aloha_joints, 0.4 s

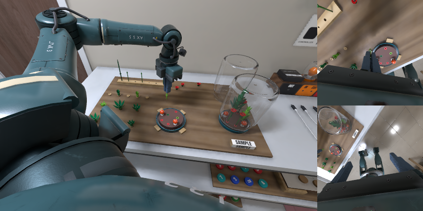R joints 154 13 -126 72 -28 100 -136, 408 -85 1273, 0 0 -100, 0 -100 0, 110. L joints 116 69 -120 104 -83 82 22, 433 375 941, 1 1 -100, -16 -99 -1, 4. Torso joints 364. Base. Head 47 44. Camera 85 60 1296, 49 52 -70, 73 -69 0
[2.025, 1.210, -2.099, 1.812, -1.451, 1.436, 0.388, 0.04, 2.694, 0.225, -2.194, 1.265, -0.496, 1.752, -2.367, 1.00, 0.364, 0.000, 0.000, 0.000, 0.816, 0.770]

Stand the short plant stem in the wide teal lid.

[1.979, 1.112, -2.087, 1.991, -1.462, 1.367, 0.755, 0.05, 2.694, 0.226, -2.195, 1.272, -0.496, 1.746, -2.365, 1.00, 0.366, 0.000, 0.000, 0.000, 0.816, 0.770]
